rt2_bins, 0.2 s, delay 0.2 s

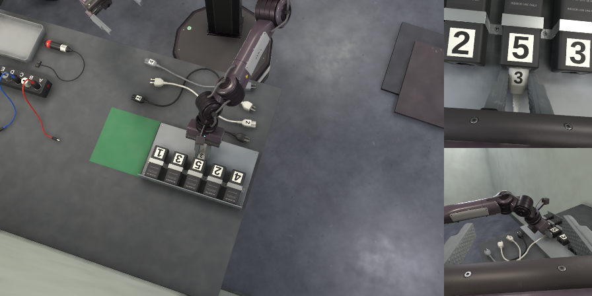R 437 -195 1149, 57 82 -7, 81 -58 -6, 110. L 738 52 855, 50 -9 -86, -18 -98 0, 23. Camera 1061 206 2158, -26 -7 -96, -13 99 -3

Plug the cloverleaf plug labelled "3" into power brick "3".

0 125 129 129 128 128 128 0 117 117 130 128 128 128 255
